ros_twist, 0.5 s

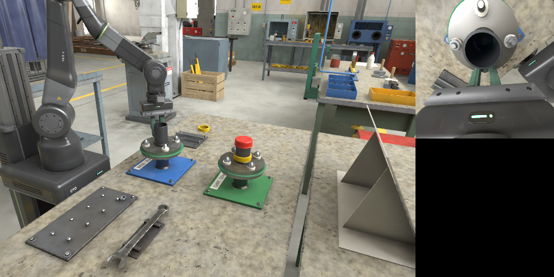R 375 166 123, 0 0 -100, -68 -74 0, 18. Base. Camera 910 -653 523, -35 85 -40, 92 39 3

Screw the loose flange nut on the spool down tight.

twist: {linear: {x: 0.000, y: 0.000, z: -0.001}, angular: {x: 0.01, y: 0.00, z: -0.57}}
gripper: {position: 0.000}
cmd_vel: {linear: {x: 0.000, y: 0.000}, angular: {z: 0.000}}
